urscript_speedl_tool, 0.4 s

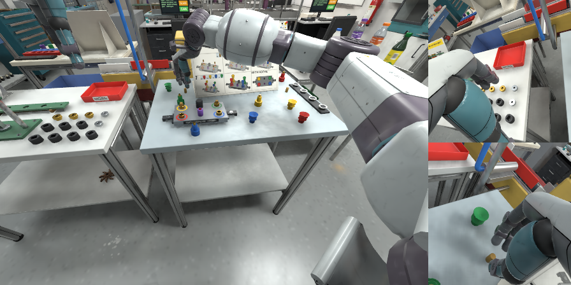R -139 322 724, 0 100 0, -58 0 82, 23, tips 21 36 153, 33 80 155, 9 80 154. L -333 110 410, 0 100 0, 62 0 -78, 119, tips 22 14 152, 30 -130 154, 6 -130 154. Base. Camera 375, 0 71 71, 100 0 0

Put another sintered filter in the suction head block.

speedl(in_tool([0.002, 0.001, 0.028, 0.00, 0.00, 0.00]), a=5) # right
rq_move(204) # right
set_thumb([0.000, 0.000, 0.000]) # right
set_index([0.000, 0.000, 0.000]) # right
set_middle([0.000, 0.000, 0.000]) # right
speedl(in_tool([0.000, 0.000, 0.000, 0.00, 0.00, 0.00]), a=5) # left
rq_move(0) # left
set_thumb([0.000, 0.000, 0.000]) # left
set_index([0.000, 0.000, 0.000]) # left
set_middle([0.000, 0.000, 0.000]) # left
set_base([0.000, 0.000, 0.000])
